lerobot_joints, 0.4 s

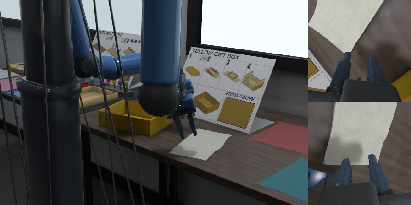R joints -37 -21 117 -18 -92 -3, 310 -127 73, 23 -20 -95, 59 -74 31, 31. L joints -24 5 92 11 -82 -118, 465 -2 72, 15 -28 -95, -59 74 -31, 30. Torso joints 757. Base. Camera -687 -894 553, 70 65 -29, 68 -73 1
{"right_j1.pos": -36.9, "right_j2.pos": -21.3, "right_j3.pos": 117.2, "right_j4.pos": -17.6, "right_j5.pos": -92.0, "right_j6.pos": -3.4, "right_grip.pos": 33, "left_j1.pos": -23.8, "left_j2.pos": 4.5, "left_j3.pos": 92.4, "left_j4.pos": 11.5, "left_j5.pos": -82.5, "left_j6.pos": -118.1, "left_grip.pos": 32, "t1.pos": 756.9, "forward.pos": 0.0, "left.pos": 0.0, "turn_left.pos": 0.0}

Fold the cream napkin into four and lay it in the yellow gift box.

{"right_j1.pos": -22.0, "right_j2.pos": -22.0, "right_j3.pos": 120.2, "right_j4.pos": -8.9, "right_j5.pos": -86.3, "right_j6.pos": -32.4, "right_grip.pos": 33, "left_j1.pos": -26.6, "left_j2.pos": 3.1, "left_j3.pos": 96.6, "left_j4.pos": 8.1, "left_j5.pos": -86.9, "left_j6.pos": -100.4, "left_grip.pos": 32, "t1.pos": 756.8, "forward.pos": 0.0, "left.pos": -0.1, "turn_left.pos": 0.0}
